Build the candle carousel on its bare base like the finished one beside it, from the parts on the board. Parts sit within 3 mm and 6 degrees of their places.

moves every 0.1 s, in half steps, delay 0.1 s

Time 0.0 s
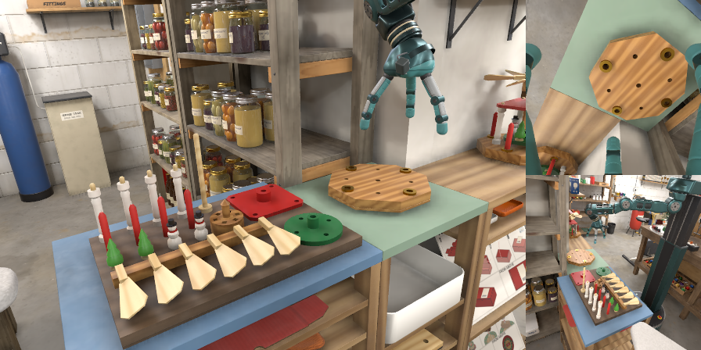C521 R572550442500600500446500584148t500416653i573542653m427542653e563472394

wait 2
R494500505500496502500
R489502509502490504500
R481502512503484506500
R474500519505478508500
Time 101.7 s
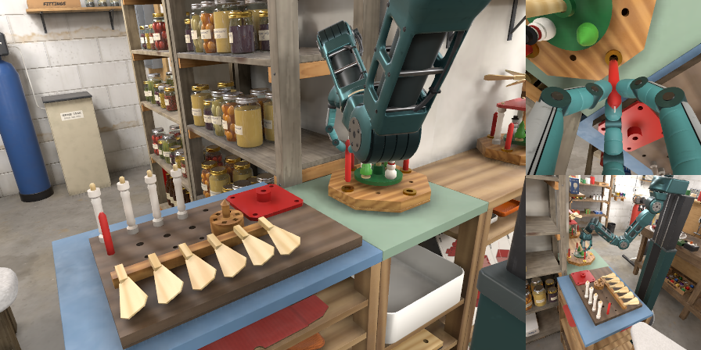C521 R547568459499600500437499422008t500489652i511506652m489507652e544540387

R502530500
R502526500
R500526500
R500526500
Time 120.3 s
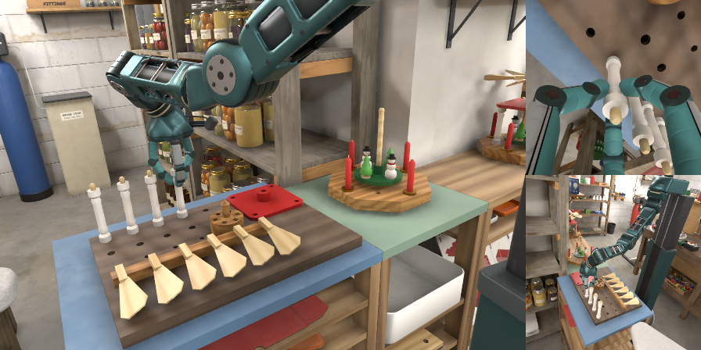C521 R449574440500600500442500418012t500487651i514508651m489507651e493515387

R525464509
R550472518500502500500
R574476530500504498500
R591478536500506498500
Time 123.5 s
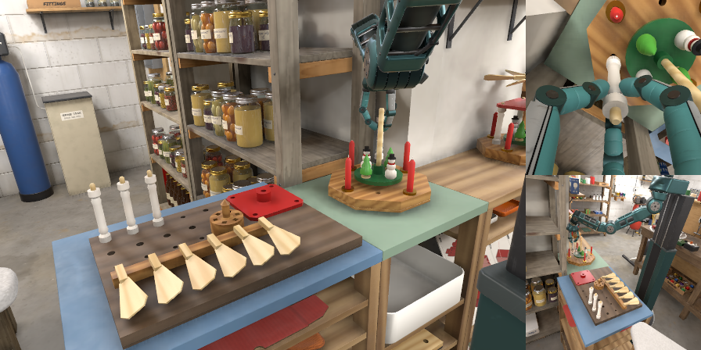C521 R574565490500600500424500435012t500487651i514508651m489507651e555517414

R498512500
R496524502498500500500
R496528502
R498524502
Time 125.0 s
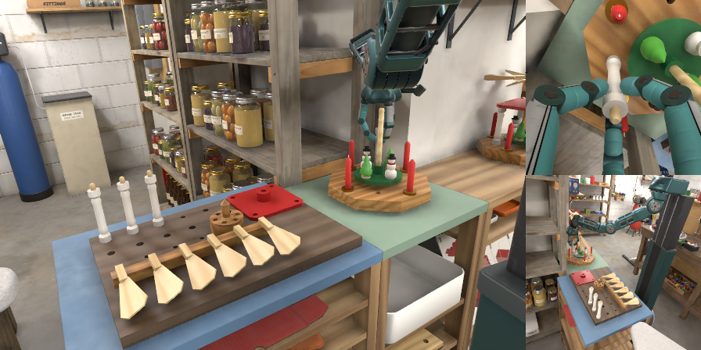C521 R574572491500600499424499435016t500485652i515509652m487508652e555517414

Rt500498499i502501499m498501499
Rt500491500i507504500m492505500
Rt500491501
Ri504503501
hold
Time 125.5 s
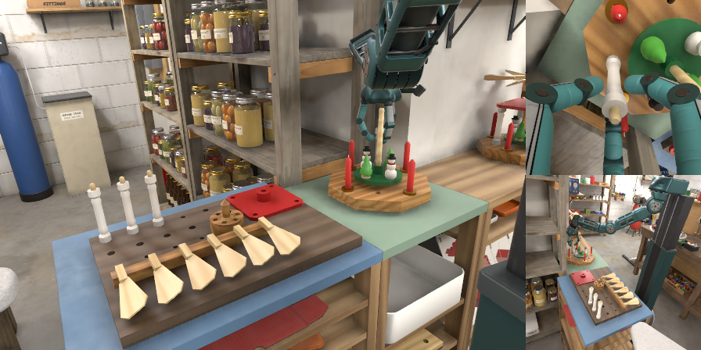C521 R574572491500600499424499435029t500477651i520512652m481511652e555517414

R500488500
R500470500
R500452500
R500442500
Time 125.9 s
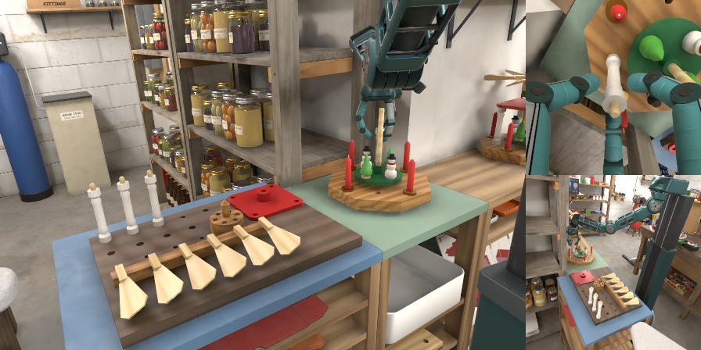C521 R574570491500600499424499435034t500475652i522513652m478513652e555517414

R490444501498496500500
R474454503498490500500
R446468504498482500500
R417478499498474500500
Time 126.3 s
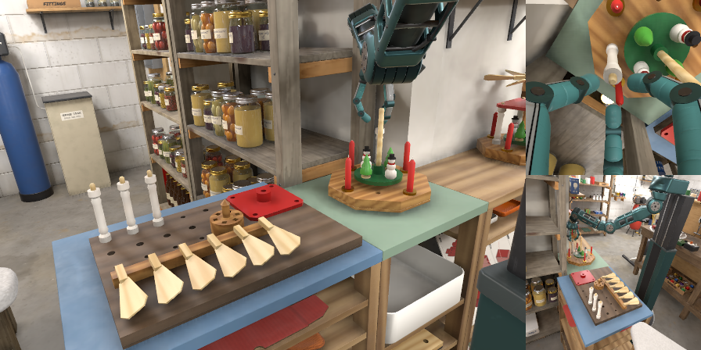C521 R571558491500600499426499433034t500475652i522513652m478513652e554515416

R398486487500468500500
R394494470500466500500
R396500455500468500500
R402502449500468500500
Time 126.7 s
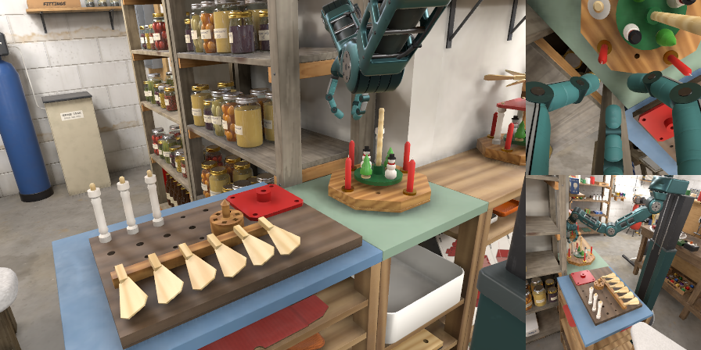C521 R551555488501600498443499418034t500475652i522513652m478513652e545519413

R403504447500468500500
R401504447500470500500
R400504449498470502500
R400504451498468502500
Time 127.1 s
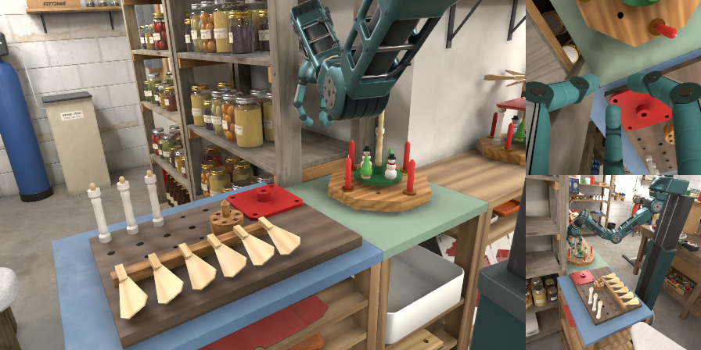C521 R530555477502600499463500407034t500475652i522513652m478513652e536528403

R400504451500468502500
R400504451500468500500
R400504451500470500500
R400504451500470502500
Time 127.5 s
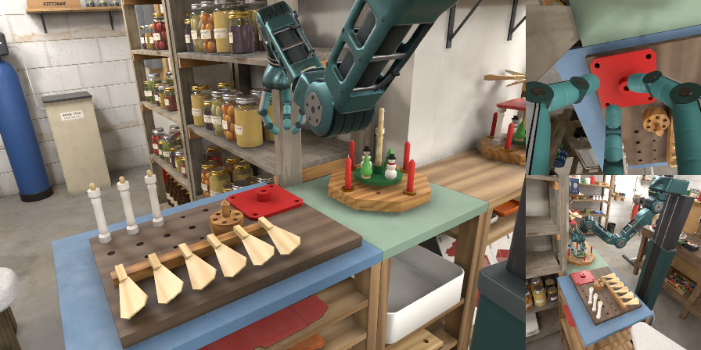C521 R508556466501600500486500401034t500475652i522513652m478513652e528531396

R398504451498468502500
R398504453498468502500
R398504455500468502500
R398504455500468500500
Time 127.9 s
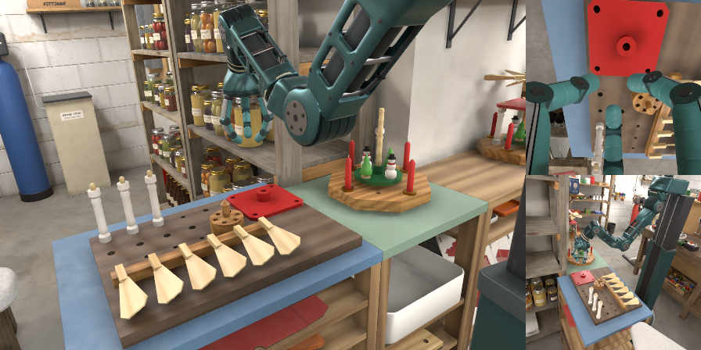C521 R486557455501600500510500400034t500475652i522513652m478513652e520532390

R398504455500468500500
R398504455500468502500
R398506453500468502500
R398504453500468502500
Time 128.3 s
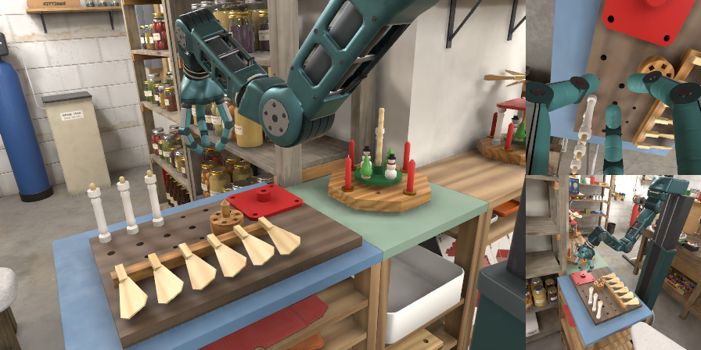C521 R464558445501600500533500406034t500475652i522513652m478513652e511530386

R403504457500470502500
R409508460500472502500
R428516468500478502500
R458526481500486502500
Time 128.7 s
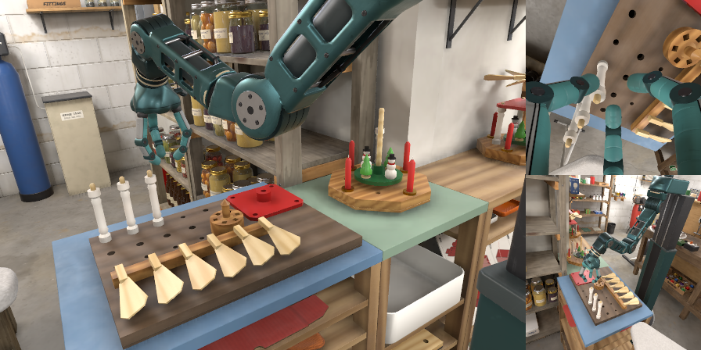C521 R443560435501600500554500416034t500475652i522513652m478513652e501526383

R481538492
R496550498
R500552500
R502548500
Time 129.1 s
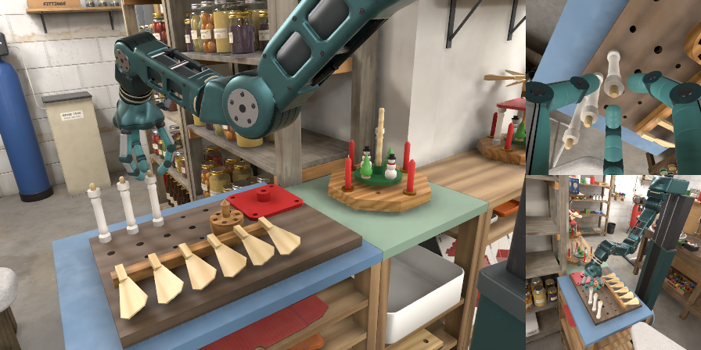C521 R437567433500600500559500419034t500475652i522513652m478513652e500525381

R500532500
R500516500
hold
hold
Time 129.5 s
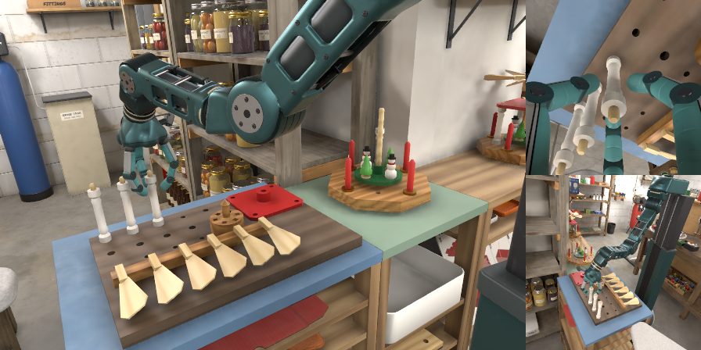C521 R437575433500600500559500419034t500475652i522513652m478513652e501527381

hold
Rt500504500i496498500m504498500
hold
Ri496498500
Rt500504500i496498500m504498500
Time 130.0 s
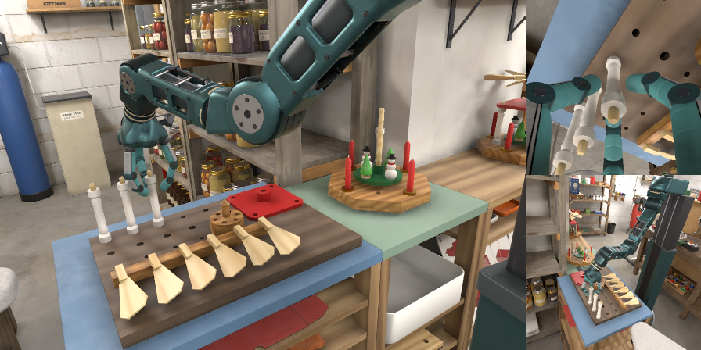C521 R437575433500600500559500419029t500477652i520511652m480511652e501527381

Rt500504500i496498500m504498500
Ri496498500m504498500
Rt500504500i496498500m504498500
Rt500504500i496498500m504498500
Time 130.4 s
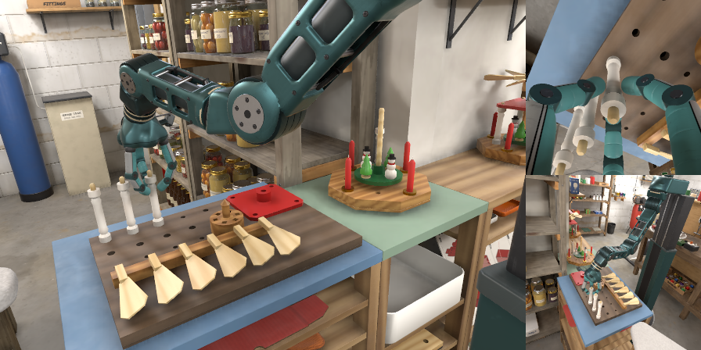C521 R437575433500600500559500419019t500482652i516509652m484509652e501527381

Rt500504500i496497500m504498500
Rt500503498i494497497m505497497
Rt500511494i484491490m515491490
Rt500518489i476486482m524486482
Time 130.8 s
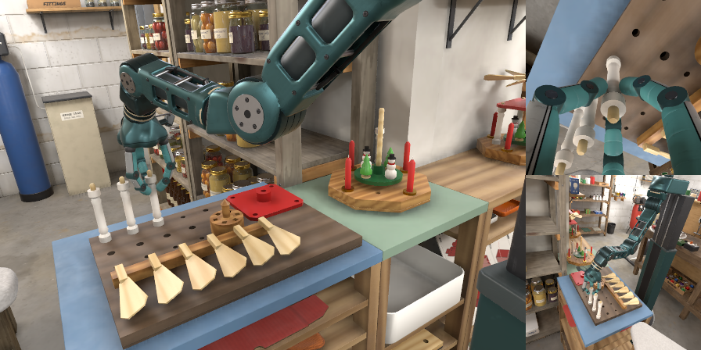C521 R437575433500600501559500419015t500484653i514508653m486508653e501527381

R500490500t500519489i475486482m525486482
R500472500m524486483
R508460503500502500500
R525464509500506500500
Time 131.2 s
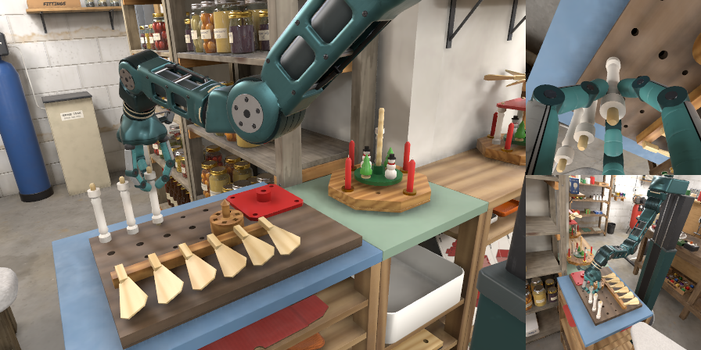C521 R437572433500600501559500419012t500485651i512507651m488507651e501527381

R551472520500514500500
R576478530498520500500
R593482536498524500500
R599482537500528498500
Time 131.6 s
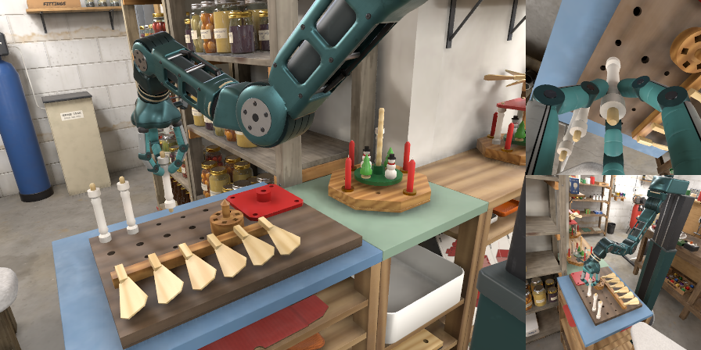C521 R447566437499600500551500414012t500485651i512507651m488507651e505529382

R601482539500528498500
R601482539500528498500
R599484537500528498500
R599484537500528500500
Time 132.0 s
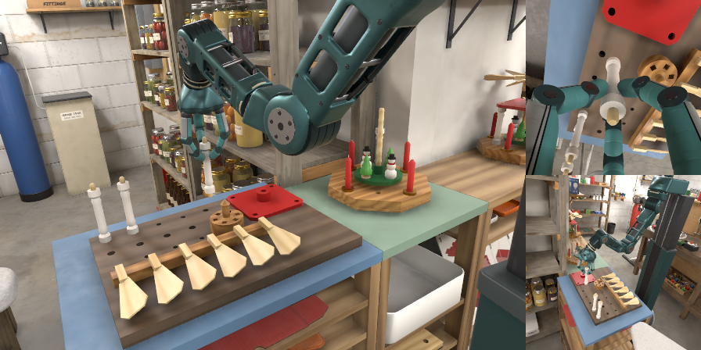C521 R469562445500600500533500405012t500485651i512507651m488507651e514533385

R601486539500528500500
R601490539500528498500
R601494539500528498500
R601498539500528498500
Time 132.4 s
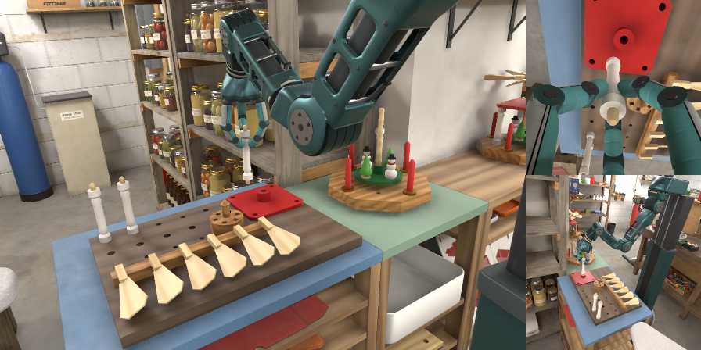C521 R490559453499600500512500401012t500485651i512507651m488507651e523535388

R601502539500528498500
R599504537500528498500
R599506537502528500500
R601506539502528500500
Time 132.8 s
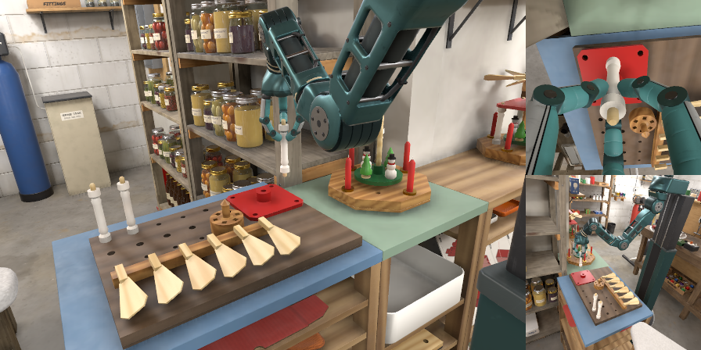C521 R512559462500600500491500400012t500485651i512507651m488507651e531535392

R601508539500528498500
R601506539500528498500
R595506538502526500500
R588510534502524500500
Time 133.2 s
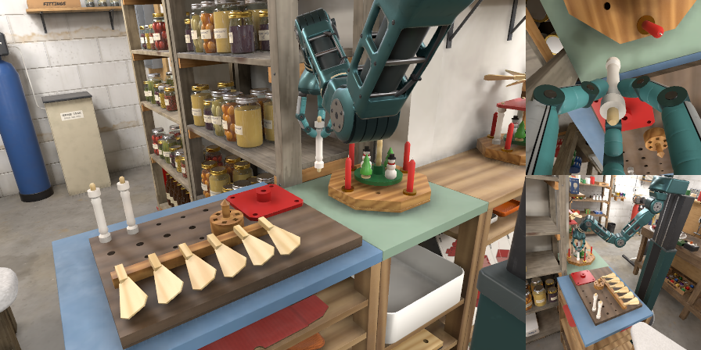C521 R534561470500600500470500405012t500485651i512507651m488507651e540534396

R569514526500518498500
R542518515500512498500
R517516506
R504508502
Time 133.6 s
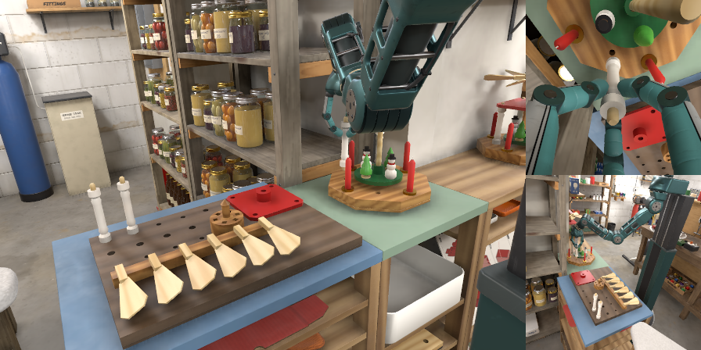C521 R549564476500600500457500410012t500485651i512507651m488507651e545532400

hold
hold
R500512500
R500526498502500498500
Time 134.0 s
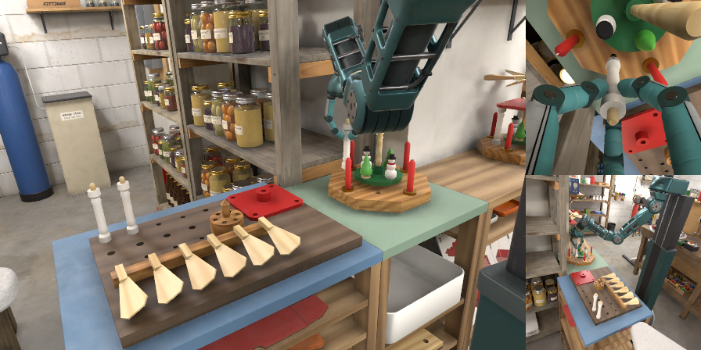C521 R549565476501600500456500410012t500485651i512507651m488507651e546532400

R500530498
R498524498
R498520500m523486484
R500518500
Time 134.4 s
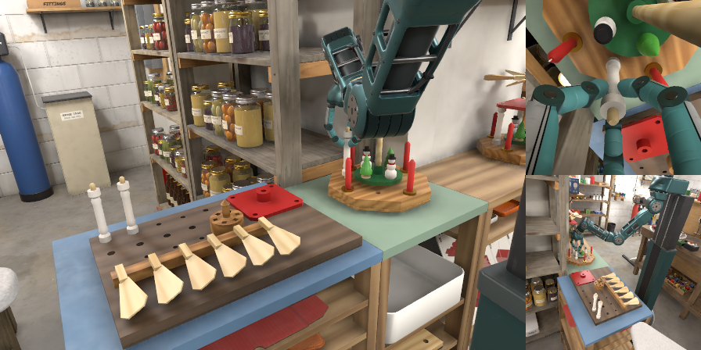C521 R549570476502600501456502410012t500485651i512507651m488507651e546534397

R500512500
hold
hold
Rt500514493i482489488m518489489
Rt500505498i493496497m506496497
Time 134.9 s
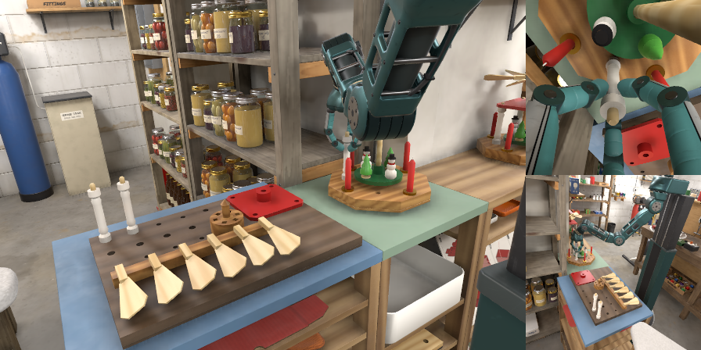C521 R549573476502600501456502410012t500485651i512507651m488507651e546534397

Rt500499500i501500500m499500500
Rt500499500
Rt500498500i501501500m499501500
Rt500498500i502501500m498501500
Rt500494500i506504500m494503500
Rt500492500i508504500m493504500
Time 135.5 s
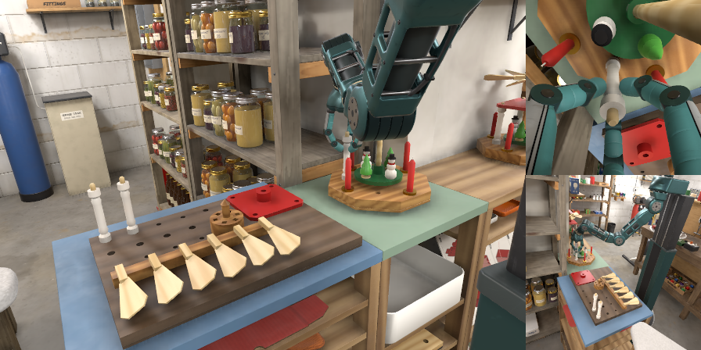C521 R549573476502600501456502410017t500482652i514508652m486508652e546534397

Rt500494500
Rt500497501m496502501
R500496500
R500480500
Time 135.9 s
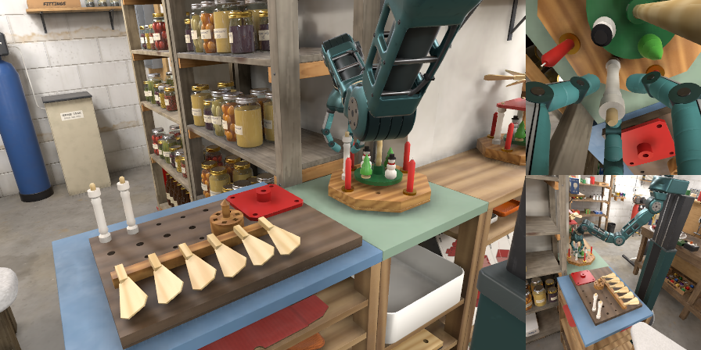C521 R549573476502600501456502410032t500475652i521512652m479512652e546534397

R500460500
R500446502
R498442500
R485452496498498500500
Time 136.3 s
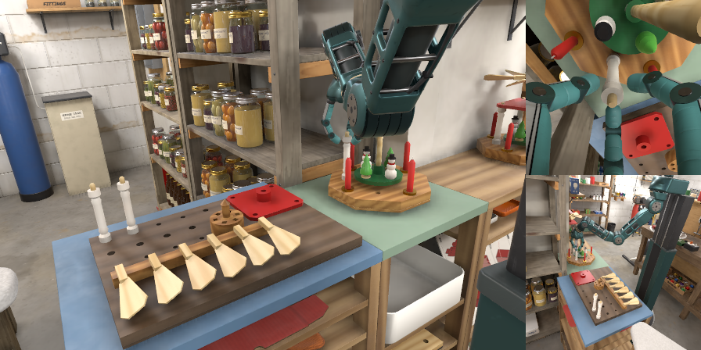C521 R549566476502600501456502410033t500475653i522513652m478512653e545533399

R468468487498492500500
R441482478500486500500
R416494467500480500500
R403498461500476500500
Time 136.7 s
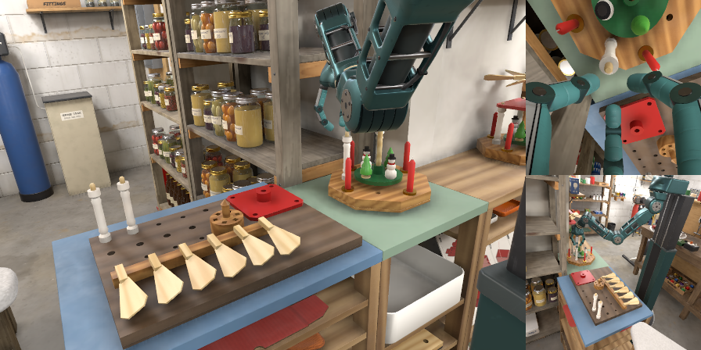C521 R543558474501600501461501408033t500475653i522513652m478512653e542532399

R397500459500474500500
R397500459498474500500
R399502459498474502500
R399502459498474502500
